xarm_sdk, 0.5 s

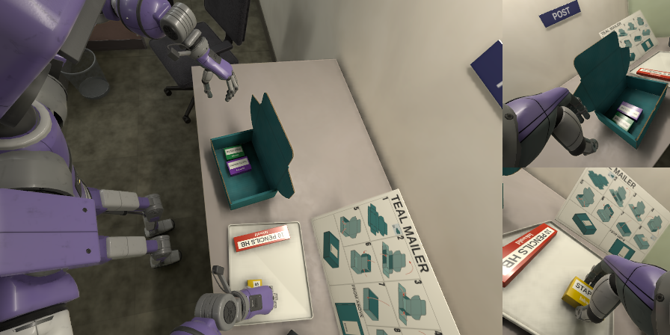R 382 -385 24, 0 0 -100, 96 -27 0, 38, tips 15 20 124, 21 74 125, 4 74 125, -12 73 122. L 449 194 206, -8 -16 -98, -91 43 0, 40, tips 16 -19 124, 21 -74 125, 4 -74 125, -13 -75 122. Base. Camera 318 -316 810, 22 36 -91, 94 -34 9
right.set_servo_cartesian([382.1, -384.9, 23.7, 180.0, 0.0, 74.4])
right.set_gripper_position(340)
right.move_thumb(14.9, 20.5, 124.1)
right.move_index(20.7, 73.6, 125.1)
right.move_middle(3.8, 74.1, 125.0)
right.move_ring(-12.3, 73.5, 121.9)
left.set_servo_cartesian([449.3, 193.8, 205.6, 179.8, -10.1, -115.1])
left.set_gripper_position(354)
left.move_thumb(15.6, -19.4, 124.2)
left.move_index(21.3, -74.2, 125.2)
left.move_middle(4.3, -74.5, 125.0)
left.move_ring(-12.6, -74.9, 121.7)
base.move(0.0, 0.0, 0.0)

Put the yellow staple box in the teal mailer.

right.set_servo_cartesian([390.1, -352.8, 89.5, 180.0, -0.1, 76.5])
right.set_gripper_position(201)
right.move_thumb(16.1, 37.7, 121.2)
right.move_index(20.7, 62.8, 124.2)
right.move_middle(3.7, 69.2, 124.2)
right.move_ring(-12.3, 70.6, 120.9)
left.set_servo_cartesian([449.4, 193.7, 205.6, 179.8, -10.1, -115.1])
left.set_gripper_position(353)
left.move_thumb(15.5, -19.5, 124.2)
left.move_index(21.3, -75.0, 125.1)
left.move_middle(4.3, -75.2, 125.1)
left.move_ring(-12.6, -75.4, 121.7)
base.move(0.0, -0.1, 0.0)
